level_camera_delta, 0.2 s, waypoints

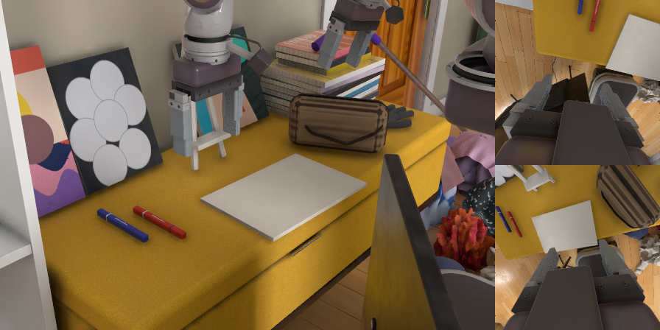R 188 344 1133, -26 96 7, 72 15 67, 81. L -53 365 808, -1 100 0, 66 0 75, 94. Camera 612, 1 46 89, 100 -2 0

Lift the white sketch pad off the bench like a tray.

R517515477499513532492 L532519555499499499500
